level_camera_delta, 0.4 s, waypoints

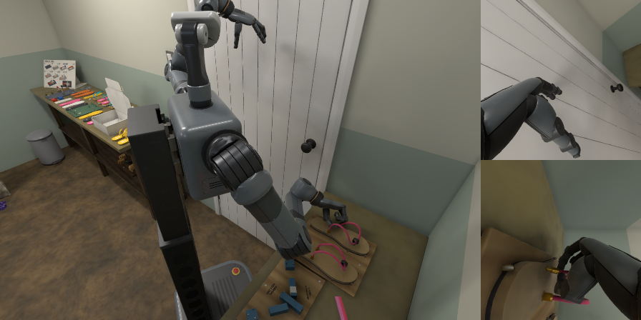R 380 809 644, 24 65 -72, 97 -13 21, 0, tips 17 35 108, 24 53 109, 6 44 66, -13 42 59. L 32 189 1116, 19 95 27, -98 19 2, 96, tips 17 13 122, 29 -106 123, 6 -107 125, -18 -107 121. Base. Camera 848, -2 58 81, 100 3 0

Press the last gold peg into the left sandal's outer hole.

R498502501500500500500t501505498i499495497m500500500r500500499 L500500500 B500500500
